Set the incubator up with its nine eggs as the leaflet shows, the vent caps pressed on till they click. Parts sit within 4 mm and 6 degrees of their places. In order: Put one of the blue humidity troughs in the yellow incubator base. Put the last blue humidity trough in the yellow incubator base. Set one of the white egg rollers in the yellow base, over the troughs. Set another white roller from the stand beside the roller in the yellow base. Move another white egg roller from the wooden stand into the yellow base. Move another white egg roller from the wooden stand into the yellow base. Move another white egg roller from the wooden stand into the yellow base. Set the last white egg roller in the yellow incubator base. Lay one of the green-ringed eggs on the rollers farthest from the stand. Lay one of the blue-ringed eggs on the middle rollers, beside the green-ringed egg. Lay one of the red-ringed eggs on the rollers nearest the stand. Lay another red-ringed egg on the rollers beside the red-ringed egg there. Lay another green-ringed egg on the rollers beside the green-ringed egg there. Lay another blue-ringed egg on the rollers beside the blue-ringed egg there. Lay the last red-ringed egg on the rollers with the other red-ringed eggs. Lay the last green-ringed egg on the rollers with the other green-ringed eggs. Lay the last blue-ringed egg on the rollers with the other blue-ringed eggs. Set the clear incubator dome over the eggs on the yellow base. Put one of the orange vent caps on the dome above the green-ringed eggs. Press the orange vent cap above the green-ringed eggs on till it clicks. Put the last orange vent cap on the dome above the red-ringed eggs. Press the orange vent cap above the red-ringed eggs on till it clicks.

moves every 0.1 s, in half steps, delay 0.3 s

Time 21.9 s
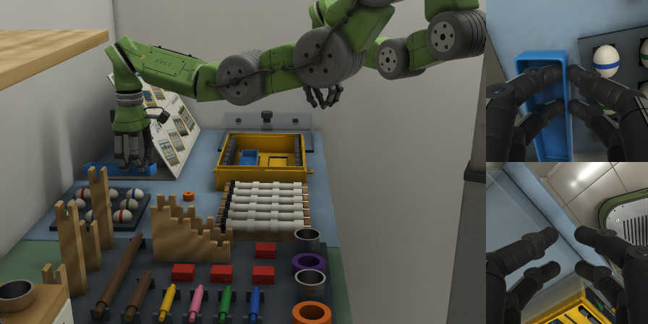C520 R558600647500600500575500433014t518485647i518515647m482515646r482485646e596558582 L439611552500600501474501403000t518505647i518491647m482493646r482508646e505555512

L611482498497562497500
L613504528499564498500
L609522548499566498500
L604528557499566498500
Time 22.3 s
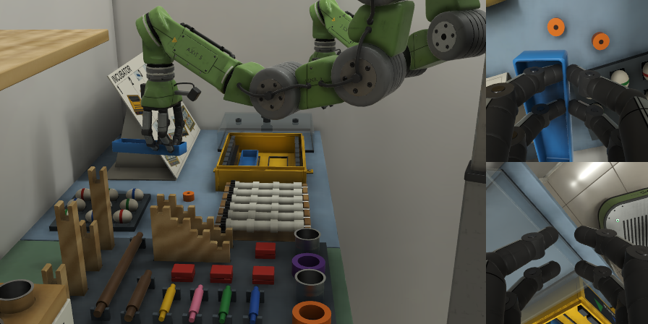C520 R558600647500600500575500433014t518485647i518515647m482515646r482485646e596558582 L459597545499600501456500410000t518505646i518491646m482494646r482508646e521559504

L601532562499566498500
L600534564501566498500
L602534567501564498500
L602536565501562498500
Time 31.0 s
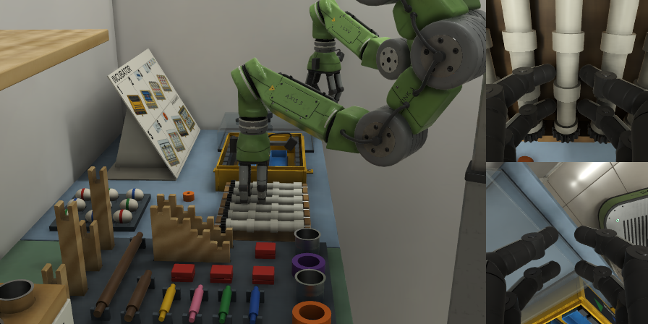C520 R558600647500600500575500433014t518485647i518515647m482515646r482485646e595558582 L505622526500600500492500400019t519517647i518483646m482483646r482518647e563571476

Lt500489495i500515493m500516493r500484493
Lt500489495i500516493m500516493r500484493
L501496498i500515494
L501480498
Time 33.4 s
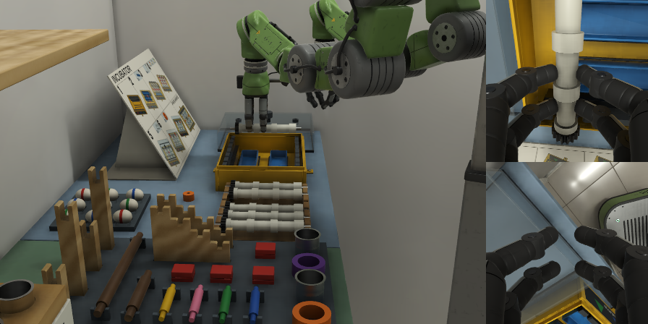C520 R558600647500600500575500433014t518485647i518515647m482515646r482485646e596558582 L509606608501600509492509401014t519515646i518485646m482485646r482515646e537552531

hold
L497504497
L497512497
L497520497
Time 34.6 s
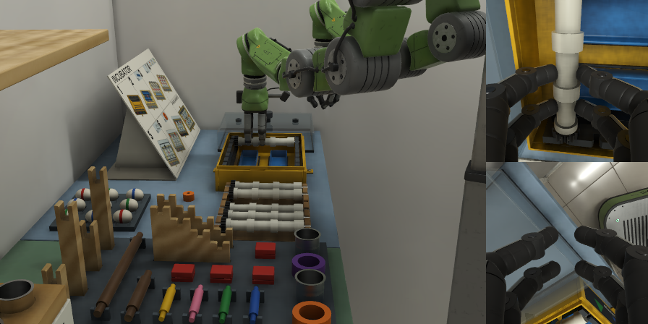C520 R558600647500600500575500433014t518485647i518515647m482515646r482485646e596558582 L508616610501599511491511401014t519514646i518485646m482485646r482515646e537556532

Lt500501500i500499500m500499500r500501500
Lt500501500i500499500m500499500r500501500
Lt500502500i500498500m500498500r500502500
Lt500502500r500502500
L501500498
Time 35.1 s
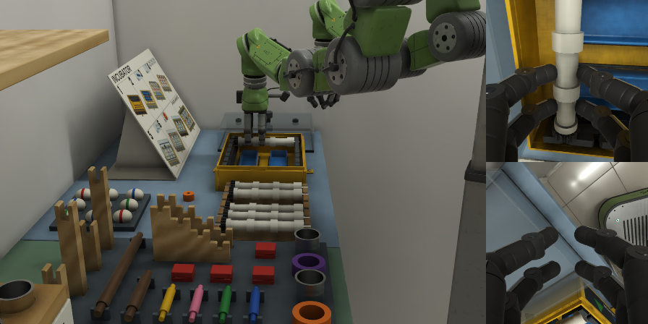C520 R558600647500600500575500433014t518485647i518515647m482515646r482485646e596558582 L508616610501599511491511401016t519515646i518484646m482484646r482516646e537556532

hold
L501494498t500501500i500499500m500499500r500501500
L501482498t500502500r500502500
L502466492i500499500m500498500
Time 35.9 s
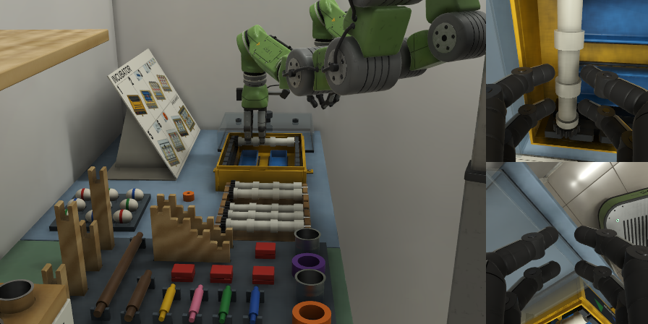C520 R558600647500600500575500433014t518485647i518515647m482515646r482485646e596558582 L508613610501599511491511401023t519519646i518481646m482481646r482519646e537555532

L499504373501500498500
L498506375
L498506377500500500500
L500506377
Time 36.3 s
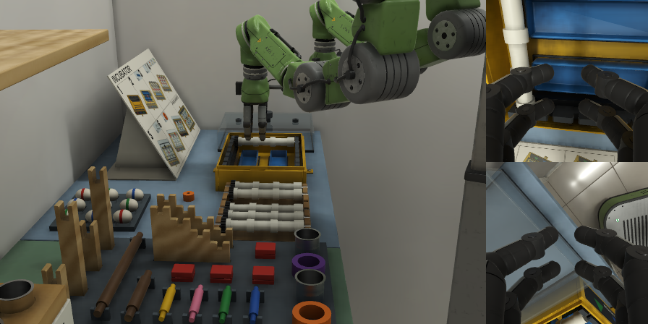C520 R558600647500600500575500433014t518485647i518515647m482515646r482485646e596558582 L508606592500599512491512401024t519520646i518480646m482480646r482520646e541561516

L500506375
L500506375501500498500
L500512377
L500520384e553514438
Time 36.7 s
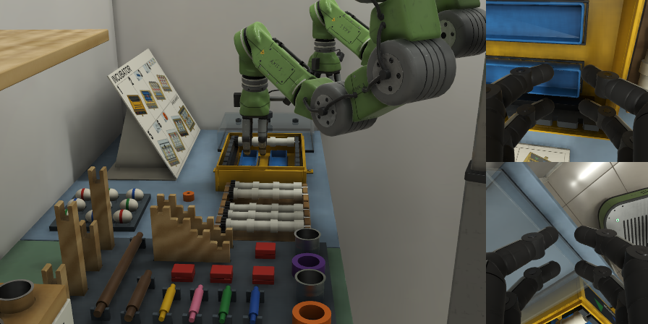C520 R558600647500600500575500433014t518485647i518515647m482515646r482485646e596558582 L507607566500599513491513401024t519520646i518480646m482480646r482520646e548566496

L499532415e541518460
Re500502500 L500538450e527518479
L500526477
hold
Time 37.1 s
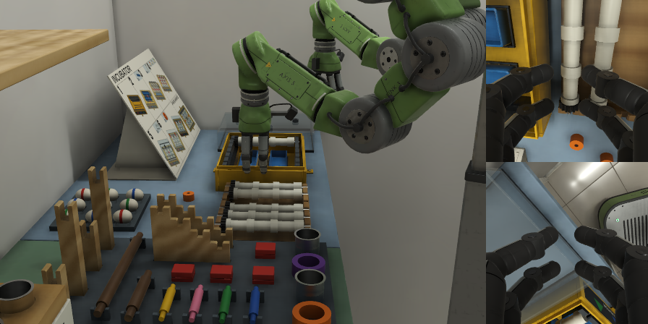C520 R558600647500600500575500433014t518485647i518515647m482515646r482485646e595558583 L507610542501599515491515401024t519520646i518480646m482480646r482520646e558568480

hold
hold
L500516500500498500500
L498532499502498501500
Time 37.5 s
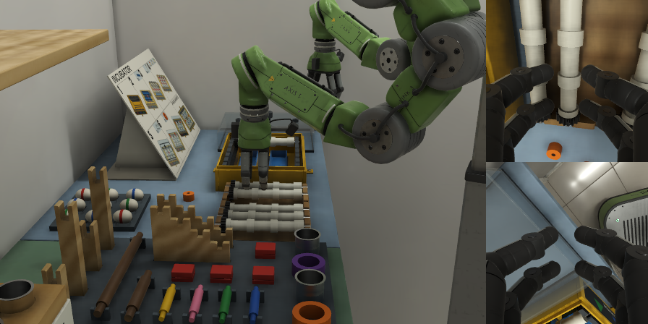C520 R558600647500600500575500433014t518485647i518515647m482515646r482485646e595558583 L506615535501599514491514401024t519520646i518480646m482480646r482520646e562570477

L501534498
L501526498
hold
L501504498
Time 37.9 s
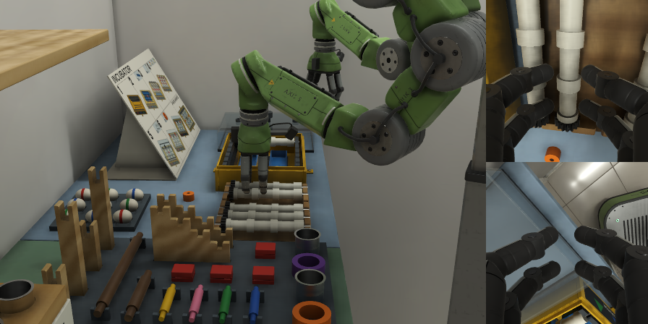C520 R558600647500600500575500433014t518485647i518515647m482515646r482485646e595558583 L506618535501599514492514401024t519520646i518480646m482480646r482520646e562571477

hold
hold
Lt500498500i500502500m500502500r500498500
Lt500496500i500504500m500505500r500495500
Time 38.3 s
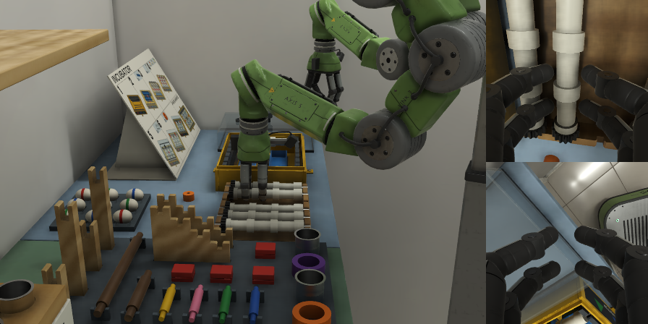C520 R558600647500600500575500433014t518485647i518515647m482515646r482485646e595558583 L506622535501599514492514401024t519520646i518480646m482480646r482520646e563573476

Lt500496500i500504500
Lt500496500i500504500m500505500r500495500
Lt500501500i500501500m500499500r500499500
Lt500497499i500506498m500506498r500494498
Lt500492497i500512495m500513495r500488495
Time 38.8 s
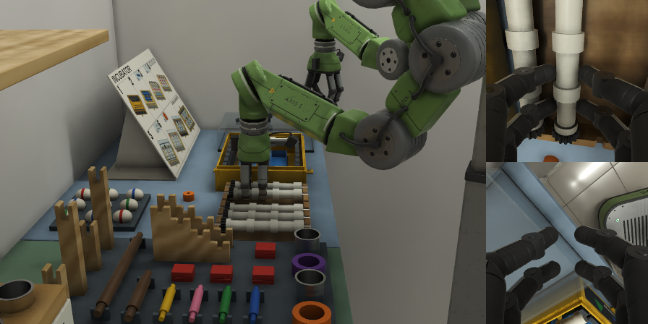C520 R558600647500600500575500433014t518485647i518515647m482515646r482485646e595558583 L506622535501599514492514401018t519517646i518483646m482483647r482517647e563573476

Lt500488495i500516493m500517493r500483493
L502494499i500515494
L502474501t500490496
L501452504
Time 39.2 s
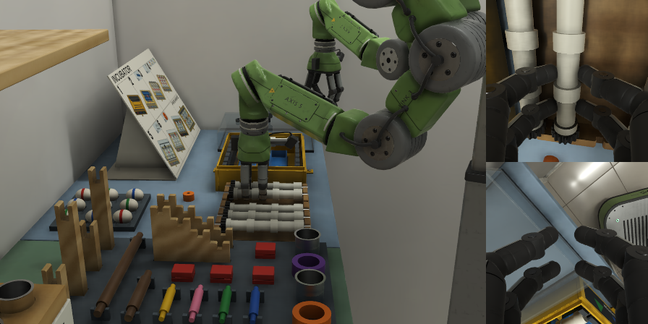C520 R558600647500600500575500433014t518485647i518515647m482515646r482485646e595558583 L506622535501599514492514401015t519516646i518485646m482485646r482515646e563573476

L501432534
L502426565
L504444597502500499500
L502470615
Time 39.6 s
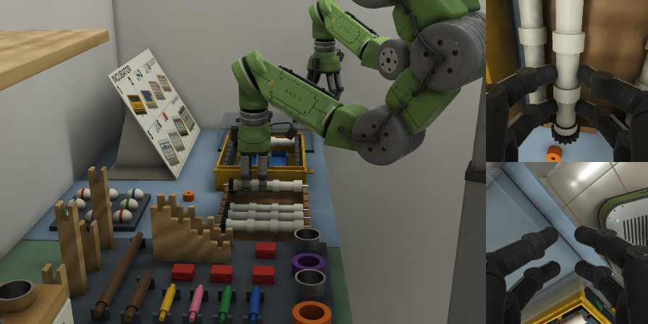C520 R558600647500600500575500433014t518485647i518515647m482515646r482485646e595558583 L506615536501599514492514401014t519515646i518485646m482485646r482515646e562571477

L504486624504500499500
L504490626
L504492626504500501500
L504492626506500502500
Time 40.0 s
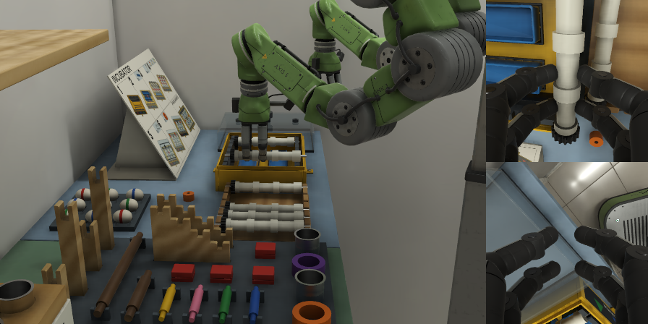C520 R558600647500600500575500433014t518485647i518515647m482515646r482485646e595558583 L507606557501599515492515401014t519515646i518485646m482485646r482515646e552566487

L504496626506500500500
L503502620
L501514590
L501524556504500501500
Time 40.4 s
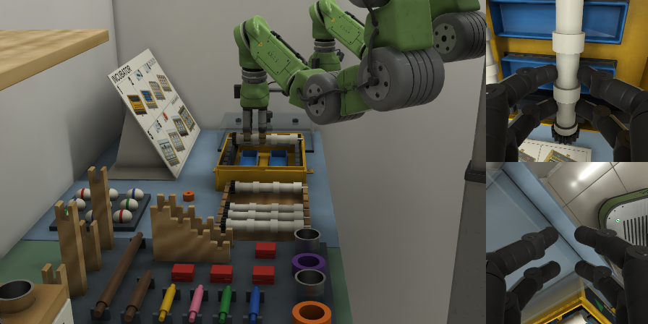C520 R558600647500600500575500433014t518485647i518515647m482515646r482485646e595558582 L508604584501599517492517402014t519515646i518485646m482485646r482515646e544562505

L500520523
hold
hold
hold
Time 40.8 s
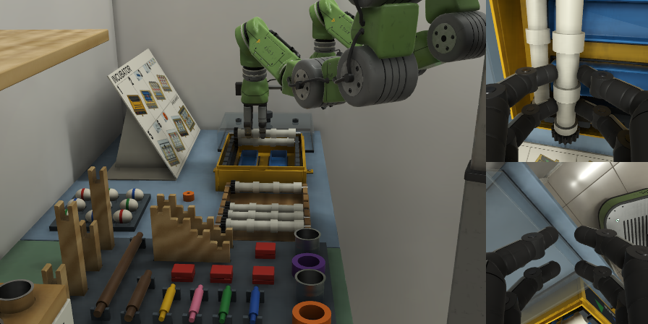C520 R558601647500600500575500433014t518485647i518515647m482515646r482485646e596558582 L508608601502598517493517402014t519515646i518485646m482485646r482515646e539558520

L498508499502500501500
L496516501
L498522499
L501526496
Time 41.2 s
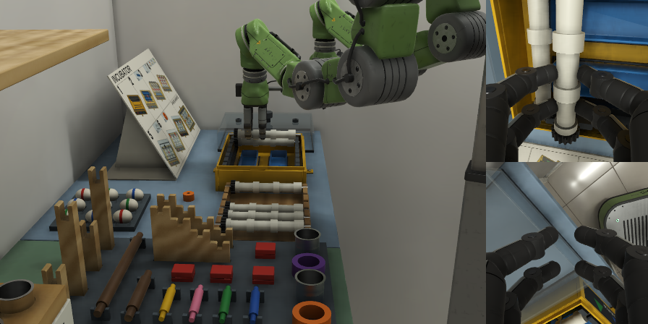C520 R558600647500600500575500433014t518485647i518515647m482515646r482485646e596558582 L508608601501598519492519402014t519515646i518485646m482485646r482515646e539559521

L501528496
L501526496
L501516498
hold
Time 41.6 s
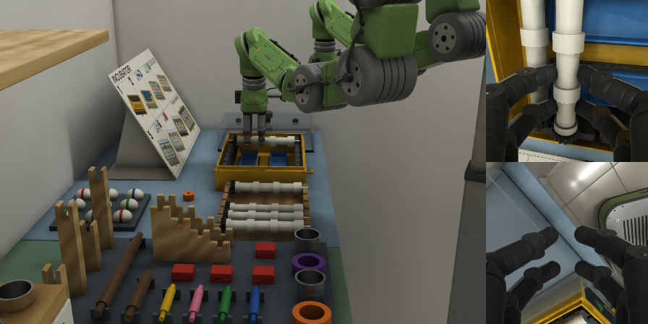C520 R558600647500600500575500433014t518485647i518515647m482515646r482485646e596558582 L508614602501598519492519402014t519515646i518485646m482485646r482515646e539561520

hold
Lt500493497i500511496m500512495r500488495
Lt500498499i500504499m500504499r500496499
Lt500501500i500499500m500499500r500501500
Lt500501500i500499500m500499500r500501500
Lt500502500i500498500m500498500r500502500
hold
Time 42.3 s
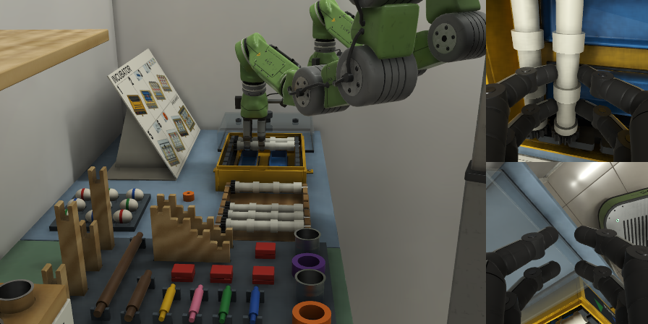C520 R558600647500600500575500433014t518485647i518515647m482515646r482485646e596558582 L508616602501598519492519402015t519515646i518485646m482485646r482515646e539562520

L501498496i500499500m500499500
L501484496i500499500
L500470492m500499500r500501500
L501458467498500499500t500501500i500499500m500498500r500502500
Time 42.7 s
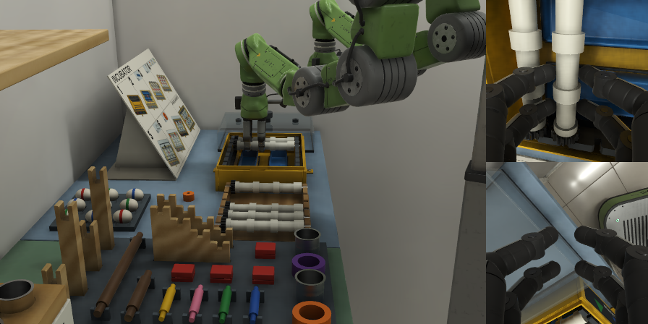C520 R558600647500600500575500433014t518485647i518515647m482515646r482485646e596558582 L508617602501598519492519402019t519518646i518483646m482483646r482518646e539562520

L500454435496500501500i500499500
L498470406491500502500
L499488387487500501500t500501500i500499500
L499500379484500499500
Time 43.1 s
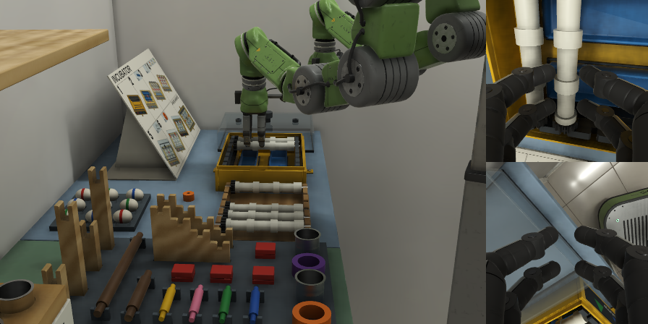C520 R558600647500600500575500433014t518485647i518515647m482515646r482485646e596558582 L508612599501598519492519402021t519518646i518482646m482481646r482519646e540561518

L499504381484500499500
L499506381484500499500
L499504381483500501500
L499504381483500501500
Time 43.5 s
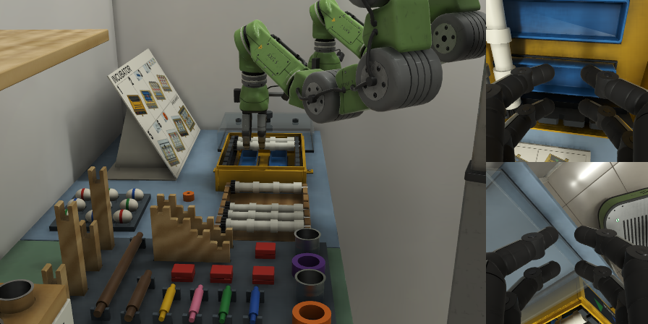C520 R558600647500600500575500433014t518485647i518515647m482515646r482485646e596558582 L507608578500599512492512401023t519519646i518481646m482480646r482520646e544562505

L499504381483500501500
L499506379484500499500
L499506379484500499500
L499510381483500501500
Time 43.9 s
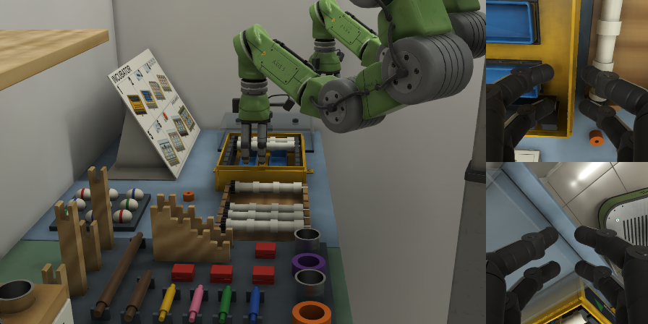C520 R558600647500600500575500433014t518485647i518515647m482515646r482485646e595558583 L506609553499600501492501400023t519520646i518480646m482480646r482520646e550562491

L498516389485500502500
L499526416490500499500
L501530446494500500500
L501522475
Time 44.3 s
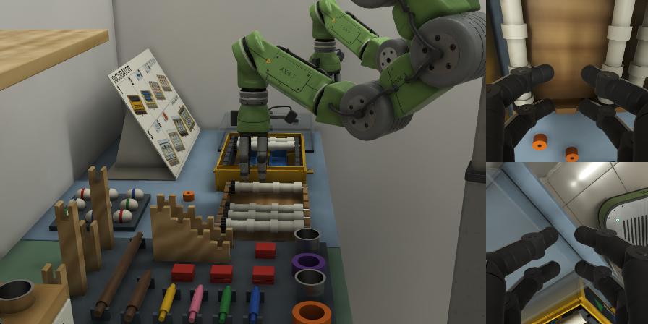C520 R558600647500600500575500433014t518485647i518515647m482515646r482485646e595558583 L505610529499600491492491401023t519520646i518480646m482480646r482520646e558562480

hold
L501500498
hold
L501502498
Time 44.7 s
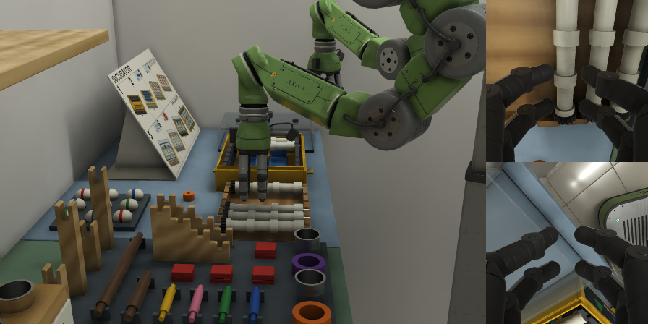C520 R558600647500600500575500433014t518485647i518515647m482515646r482485646e595558583 L505615516499599486492486401023t519520646i518480646m482480646r482520646e564564475

L501516498
L501530498501500498500
L501532498
L501524498
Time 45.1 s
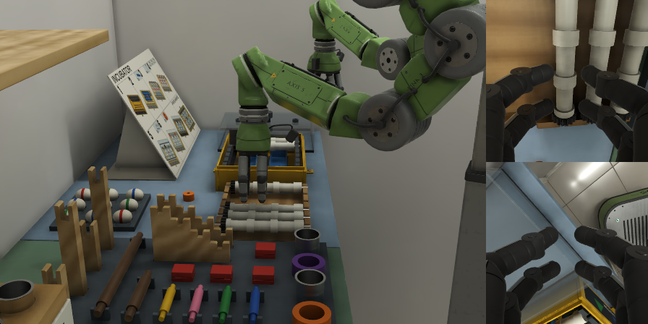C520 R558600647500600500575500433014t518485647i518515647m482515646r482485646e595558583 L505616516499599486492486401023t519520646i518480646m482480646r482520646e564564475

L501512498
hold
hold
hold
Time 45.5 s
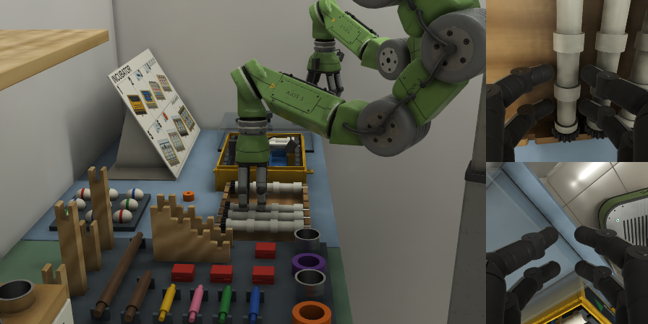C520 R558600647500600500575500433014t518485647i518515647m482515646r482485646e595558583 L505622516500599486492486401023t519520646i518480646m482480646r482520646e564567476

hold
Lt500497500i500504500m500504500r500495500
hold
Lt500497500m500504500r500495500
Lt500497500i500504500m500504500r500495500
Lt500497501i500499500m500499500r500500499
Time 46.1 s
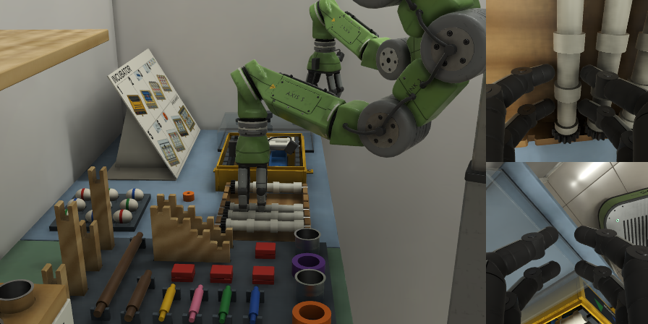C520 R558600647500600500575500433014t518485647i518515647m482515646r482485646e595558583 L505622516499599486492486401020t519518646i518482646m482482646r482518647e564567476

Lt500501500i500501500m500501500r500498499
Lt500497498i500507497m500508497r500492497
Lt500493497i500514495m500515495r500486495
Lt500489496i500517493m500517493r500483493
L501500498t500490496i500515494r500483493
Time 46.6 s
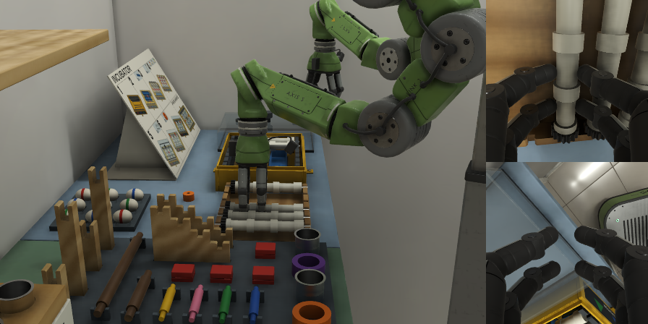C520 R558600647500600500575500433014t518485647i518515647m482515646r482485646e595558583 L505622516499599486492486401017t519516647i518483647m482483647r482516646e564567476

L501488498
L501468498
L502444515502500501500
L502426542506500500500
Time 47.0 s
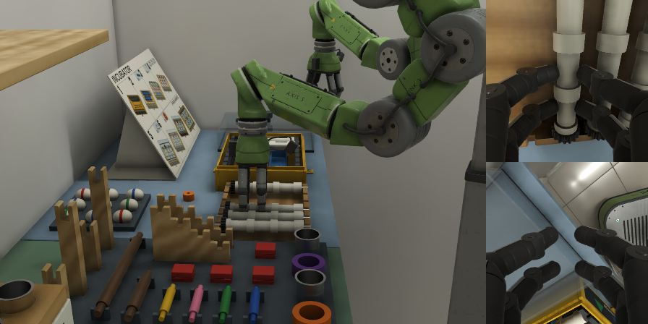C520 R558600647500600500575500433014t518485647i518515647m482515646r482485646e595558583 L505622516499599486492486401013t519515646i518486646m482485646r482515646e564567476

L504432574511500499500
L505458599513500499500
L504480616515500498500
L503490621517500499500
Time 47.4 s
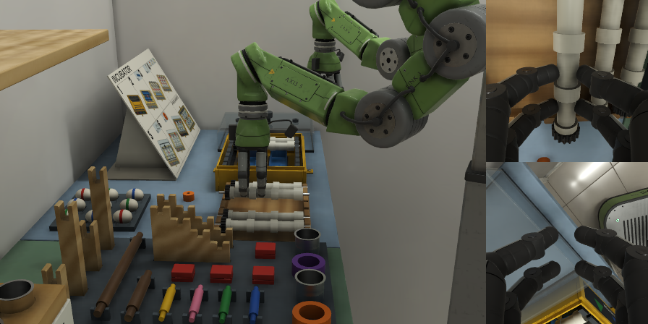C520 R558600647500600500575500433014t518485647i518515647m482515646r482485646e595558583 L505611520499599488492488401013t519515646i518486646m482485646r482515646e562562477

L503494621519500499500
L503494621519500499500
L503492620519500499500
L503494620519500499500
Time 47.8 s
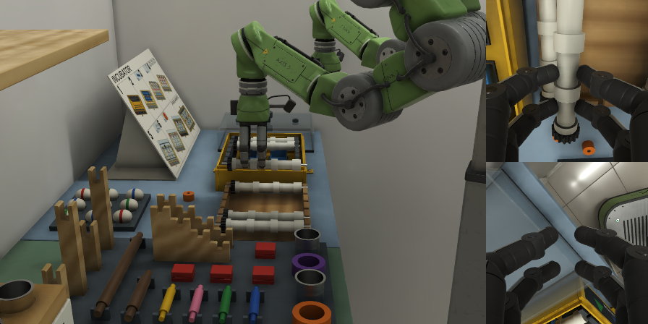C520 R558600647500600500575500433014t518485647i518515647m482515646r482485646e595558583 L506605543500600498492498400013t519515646i518486646m482485646r482515646e553559486

L503496620519500499500
L503500620519500499500
L502510602515500500500
L502522571
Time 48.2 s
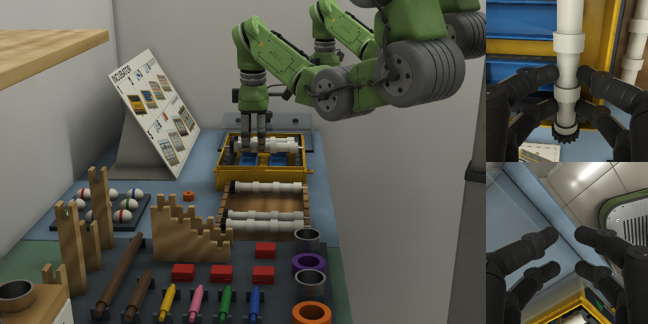C520 R558600647500600500575500433014t518485647i518515647m482515646r482485646e595558582 L507604569501600509492509401013t519515646i518486646m482485646r482515646e546558499

L502524538506500502500
hold
hold
L499500496
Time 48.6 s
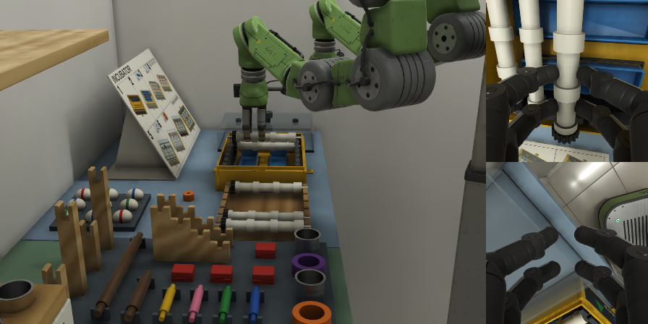C520 R558600647500600500575500433014t518485647i518515647m482515646r482485646e596558582 L507606591502598517492517402013t519515646i518486646m482485646r482515646e541557512

hold
L499504498
L499508498
L499516498
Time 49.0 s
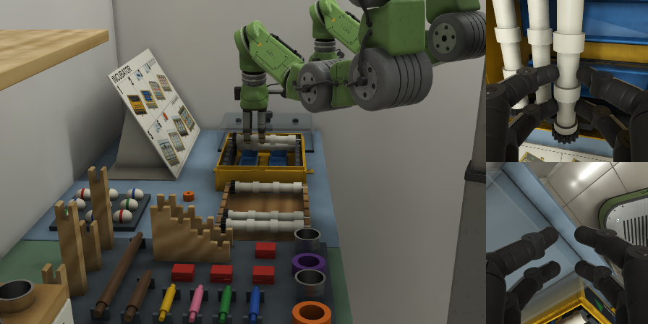C520 R558600647500600500575500433014t518485647i518515647m482515646r482485646e596558582 L507608592501598519492519402013t519515646i518486646m482485646r482515646e541558513

L499522498
L501526496
L501526496
L501520498
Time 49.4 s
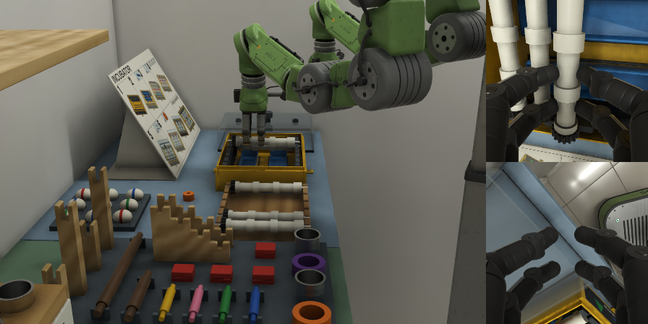C520 R558600647500600500575500433014t518485647i518515647m482515646r482485646e596558582 L507610593501598519492519402013t519515646i518486646m482485646r482515646e541559513

L501510498
hold
hold
Lt500495498i500507497m500508497r500491497
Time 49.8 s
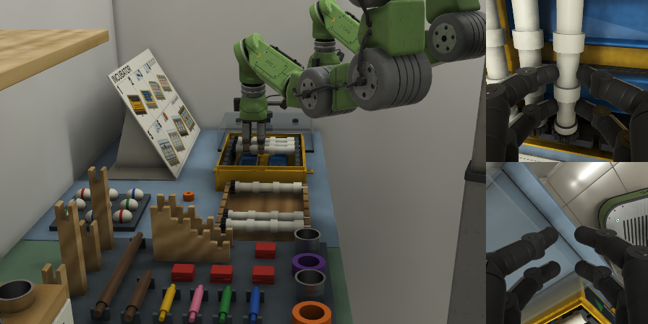C520 R558600647500600500575500433014t518485647i518515647m482515646r482485646e596558582 L507616592501598519492519402013t519515646i518485646m482485646r482515646e541561512

Lt500501500i500501500m500501500r500499500
Li500499500m500499500r500501500
Lt500502500i500499500m500499500r500502500
Lt500502500i500498500m500498500r500502500
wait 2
Lt500499500
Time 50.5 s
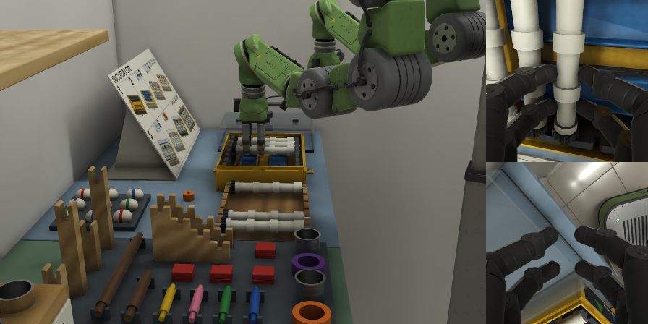C520 R558600647500600500575500433014t518485647i518515647m482515646r482485646e595558582 L507616592501598519492519402018t519517646i518483646m482483646r482517647e541561512

L501490496t500500501i500499500m500499500r500502500
L501476498t500501500i500498500m500498500
L501464482498498499500t500502500
L500456450496500499500
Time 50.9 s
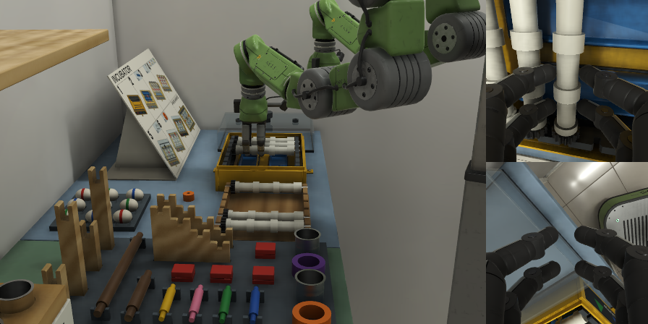C520 R558600647500600500575500433014t518485647i518515647m482515646r482485646e596558582 L507616592501598519492519402019t519518646i518482646m482482646r482518647e541561512

L499462416492500500500i500499501
L499480396487500502500
L498496383481500501500
L499504381479500500500
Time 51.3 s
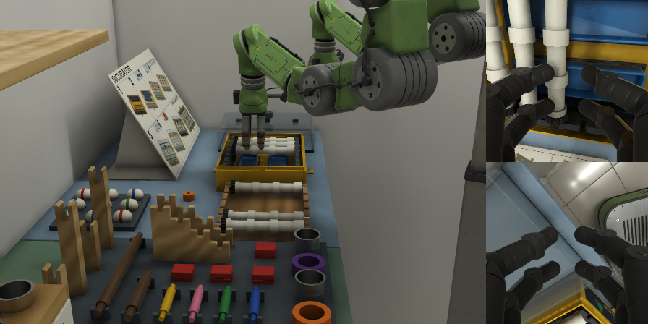C520 R558601647500600500575500433014t518485647i518515647m482515646r482485646e596558582 L507609586501598517492518402023t519519646i518481646m482480646r482520647e542559509

L499504381479500500500
Re500498500 L499506381479500502500e527512449
L499506381477500502500e528512452
L499506381477500500500e530504454
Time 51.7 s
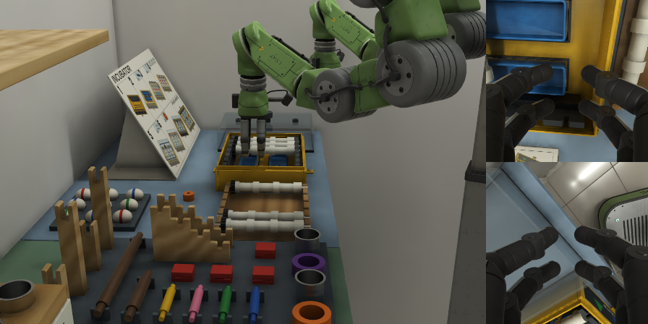C520 R558600647500600500575500433014t518485647i518515647m482515646r482485646e595558582 L506608562500600506492506400024t519520646i518480647m482480646r482520647e547559497

L499504381479500500500e532502455
L499506379479500502500e535510458
L499508381479502502500
L498512383479500500500
